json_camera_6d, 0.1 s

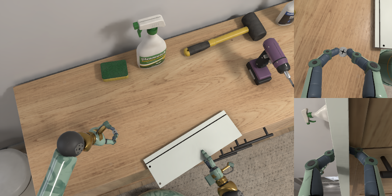R 187 184 957, -52 -80 28, 0 33 94, 8, tips 0 -10 95, 0 9 96. L -101 103 864, 53 -8 84, 55 79 -28, 9, tips 0 10 96, 0 -10 97. Camera 970, 0 -34 -94
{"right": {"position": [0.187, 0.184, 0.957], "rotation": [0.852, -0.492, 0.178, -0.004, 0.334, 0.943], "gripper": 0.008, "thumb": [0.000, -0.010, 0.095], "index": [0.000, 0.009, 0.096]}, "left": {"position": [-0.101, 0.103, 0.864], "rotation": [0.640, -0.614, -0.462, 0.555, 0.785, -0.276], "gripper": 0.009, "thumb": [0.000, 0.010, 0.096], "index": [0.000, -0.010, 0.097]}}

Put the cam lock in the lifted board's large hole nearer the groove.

{"right": {"position": [0.187, 0.180, 0.949], "rotation": [0.852, -0.492, 0.178, -0.004, 0.334, 0.942], "gripper": 0.000, "thumb": [0.000, 0.020, 0.069], "index": [0.000, -0.029, 0.052]}, "left": {"position": [-0.100, 0.103, 0.864], "rotation": [0.641, -0.614, -0.461, 0.554, 0.785, -0.276], "gripper": 0.000, "thumb": [0.000, 0.002, 0.093], "index": [0.000, 0.003, 0.092]}}
